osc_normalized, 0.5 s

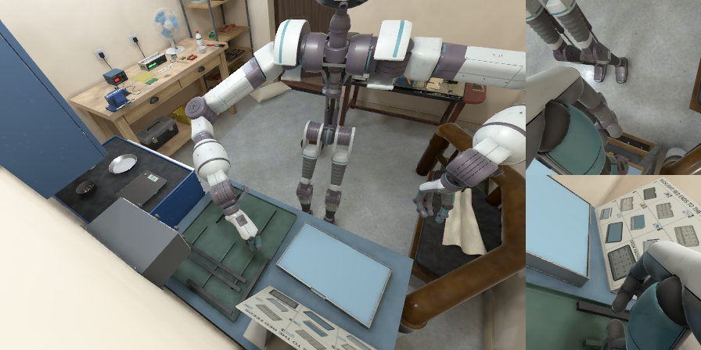R 695 -150 87, 19 11 -98, 52 83 20, 2, tips 24 42 133, 27 74 135, 9 54 93. L 413 463 209, 39 24 -89, 69 56 46, 25, tips 21 -35 153, 30 -81 155, 6 -81 155. Base. Camera 1038 142 992, -59 -33 -74, -38 92 -10

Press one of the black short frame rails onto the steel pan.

[0.057, 0.279, -0.312, 0.076, 0.119, 0.465, 0.96, 0.000, 0.000, 0.000, 0.000, 0.000, 0.000, 0.000, 0.000, 0.000, 0.000, 0.000, 0.000, 0.000, 0.000, 0.000, 0.58, 0.000, 0.000, 0.000, 0.000, 0.000, 0.000, 0.000, 0.000, 0.000, 0.000, 0.000, 0.000]
